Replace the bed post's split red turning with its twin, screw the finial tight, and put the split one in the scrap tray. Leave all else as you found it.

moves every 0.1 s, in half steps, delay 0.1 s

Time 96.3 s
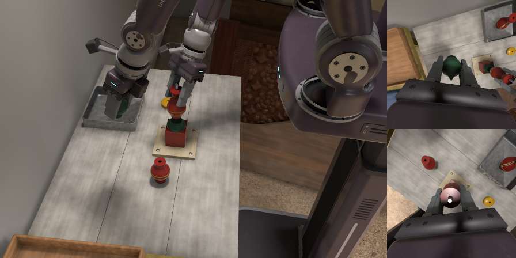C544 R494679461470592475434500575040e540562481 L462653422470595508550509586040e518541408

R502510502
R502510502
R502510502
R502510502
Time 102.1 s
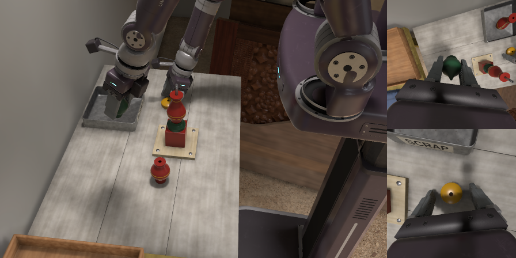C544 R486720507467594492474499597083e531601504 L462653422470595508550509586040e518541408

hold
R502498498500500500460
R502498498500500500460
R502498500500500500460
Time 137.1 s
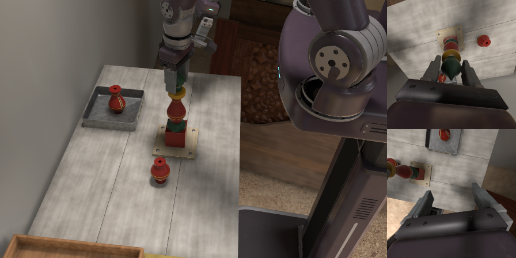C544 R504659514467594491472500596093e549541507 L496665462500600500458500409050e525550436

L502498496502388500500
L502498498500404500460
L502498498500474500460
L502500496500552500460
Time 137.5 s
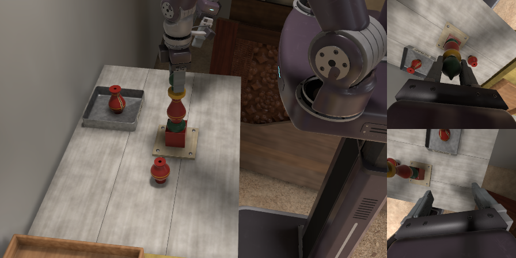C544 R504659514467594491472500596093e549541507 L496665463500600500527500404040e525550436

L502500496500594500500
L502500496500602500500
L502500496500602500500
L502500496500602500500
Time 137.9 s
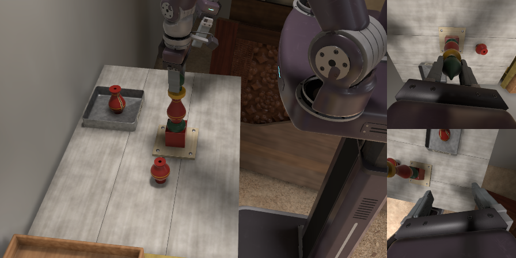C544 R504659514467594491472500596093e549541507 L496665463500600500465500406040e525550436

L502500496500602502500
L502500496500600502500
L502500496498600502500
L502500496498600502500
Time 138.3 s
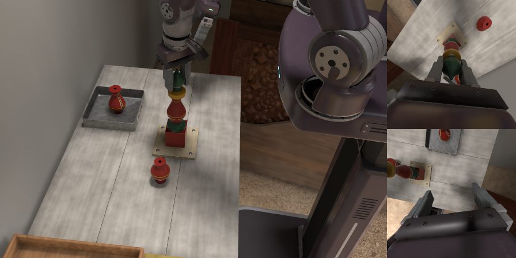C544 R504659514467594491472500596093e549541507 L496665462500600501412501453040e525550436

L502500496498602502500
L502500496500598502500
L502500496500580502500
L502500496500560502500
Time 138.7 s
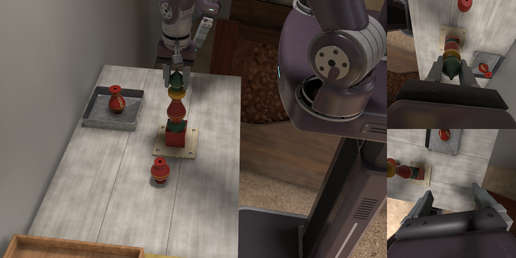C544 R504659514467594491472500596093e549541507 L496665462501600500402501521040e525550436

L502500496500548502500
L502500496500546502500
L502500496500546502500
L504500496502546502500
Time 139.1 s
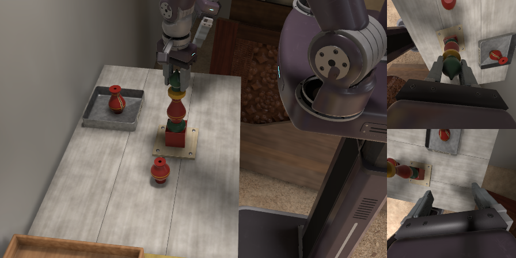C544 R504659514467594491472500596093e549541507 L496665462501600500416501554040e525550436

L504500496502546502500
L504500496502546502500
L504500496500548502500
L504500496500546502500
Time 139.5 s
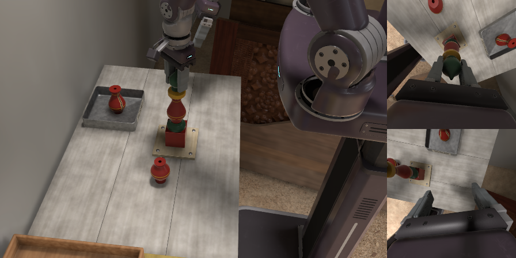C544 R504659514467594491472500596093e549541507 L496665462500600500438500578040e525550436

L504500496502536500500
L502498498500488500500
hold
hold
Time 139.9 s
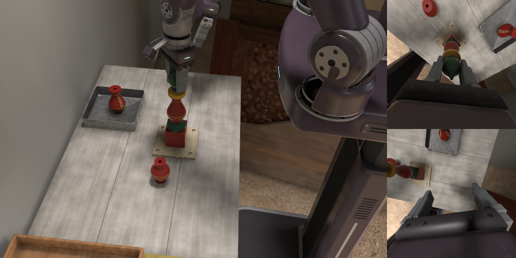C544 R504659514467594491472500596093e549541507 L496665463500600500444500583040e525550436

hold
hold
L500498496500496500526
hold
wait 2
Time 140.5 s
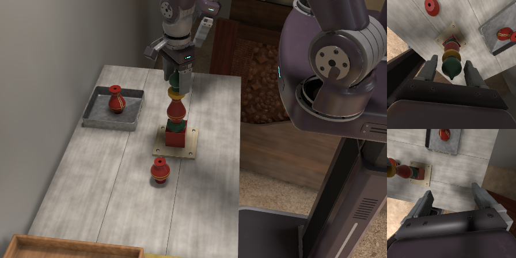C544 R504659514467594491472500596093e549541507 L496665462500600499443501582065e525550436

L502492498
L502478498
L502460498
L502442498
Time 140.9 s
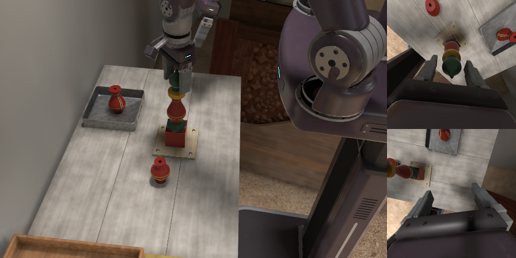C544 R504659514467594491472500596093e549541507 L496663462500600499442501582065e525549436

L497438492502498502503
L484446476504492504500
L468460457505486509508
L450474435507478513500
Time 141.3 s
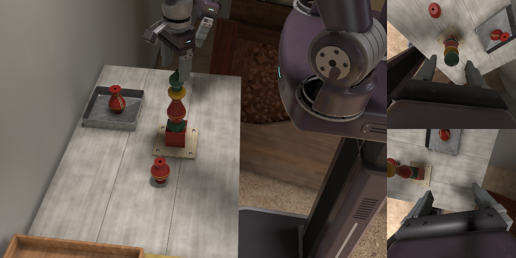C544 R504659514467594491472500596093e549541507 L495653461499600500441499581068e529541431

L437484420510472517507
L430490413512468521500
L430490411510468521507
L432488411510468521500
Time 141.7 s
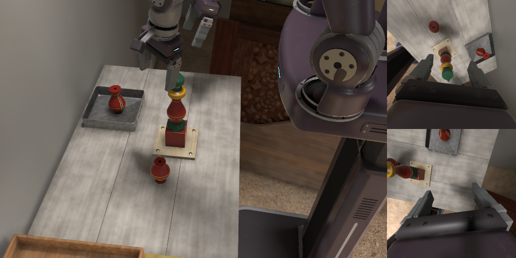C544 R504659514467594491472500596093e549541507 L482648446486599507428485567083e527537420

L441490422508472519503
L456492439507480515500
L472494461503488508500
L486498481502494504500
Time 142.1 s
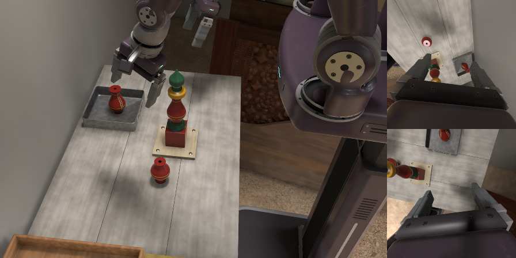C544 R504659514467594491472500596093e549541507 L470646430473596509419472551093e525536411

hold
hold
hold
hold
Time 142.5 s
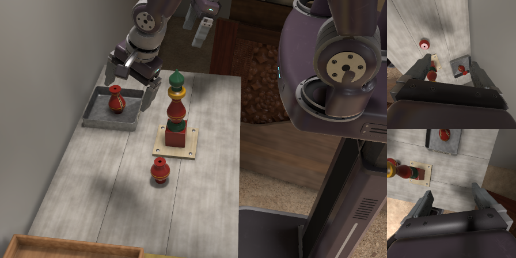C544 R504659514467594491472500596093e549541507 L468646428471595509418470549093e524536409

hold
L502498500
hold
hold
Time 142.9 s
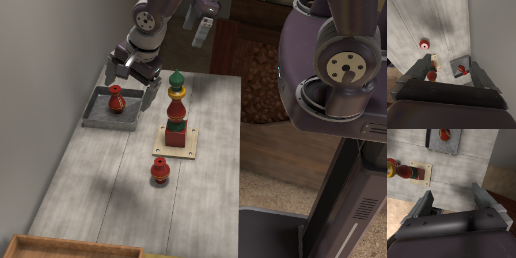C544 R504659514467594491472500596093e549541507 L468646428471595509418470549093e525536410

hold
hold
hold
hold
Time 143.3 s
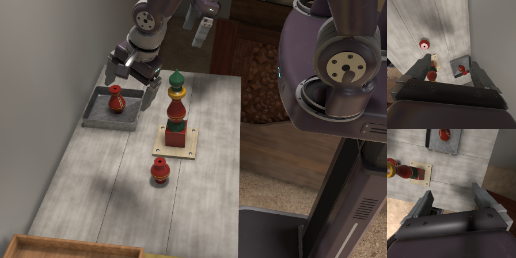C544 R504659514467594491472500596093e549541507 L468646428471595509418470549093e525536410

hold
hold
hold
hold
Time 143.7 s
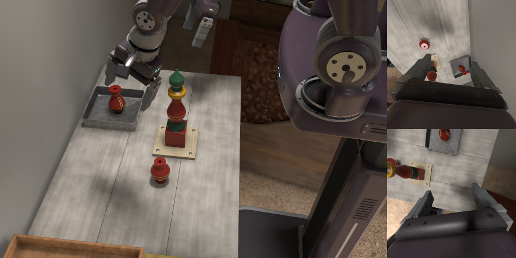C544 R504659514467594491472500596093e549541507 L468646428471595509418470549093e525536410

done
